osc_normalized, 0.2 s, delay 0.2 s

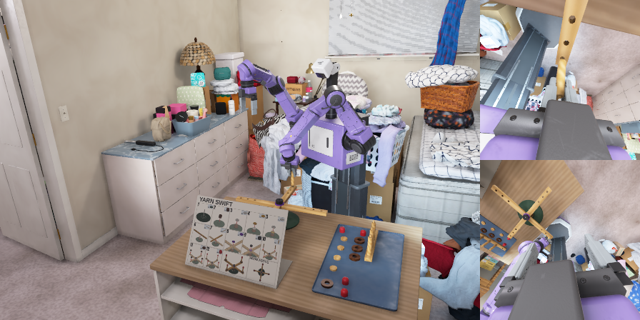R 497 -132 1338, 0 0 -100, 0 -100 0, 94. L 308 -17 977, -37 -24 -90, 55 -84 0, 17. Base. Camera 1498 1486 1770, -47 -81 -34, -85 52 -6

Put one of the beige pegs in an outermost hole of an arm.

[0.000, 0.000, 0.000, 0.000, 0.000, 0.000, -1.00, -0.001, 0.000, -0.036, 0.000, 0.000, 0.000, 0.85, 0.000, 0.000, 0.000]
